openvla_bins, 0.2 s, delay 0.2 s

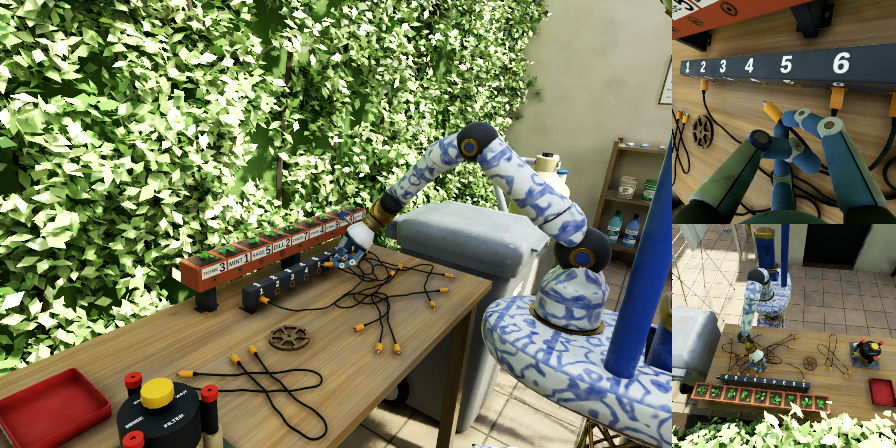R -1 116 1281, -67 73 15, 66 49 57, 14, tips 0 29 102, 8 1 144, -8 1 144. Base. Camera 602, 4 -95 -32

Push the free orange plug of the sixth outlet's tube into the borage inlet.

146 115 154 133 177 145 20 128 128 128 128 128 128 128 128 128 128 128 128
